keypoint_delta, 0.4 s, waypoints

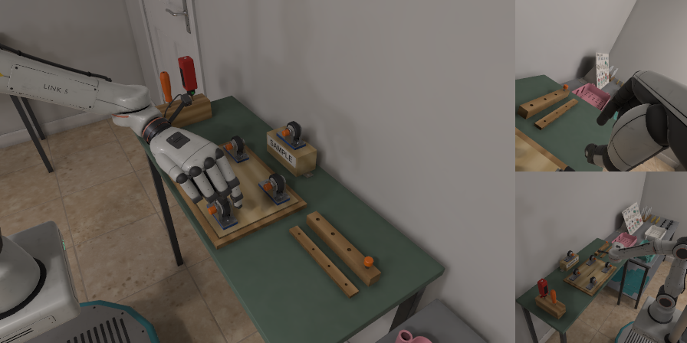R -82 531 574, 42 89 -17, 61 -42 -67, 21, tips 21 37 177, 22 97 178, 9 61 103, -14 58 92, -31 57 83. Base. Camera 665, -2 62 78, 100 3 0

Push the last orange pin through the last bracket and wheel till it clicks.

R584506502477495440498483461t500500500i500500500m500500503r500499501l500499501 B500500500
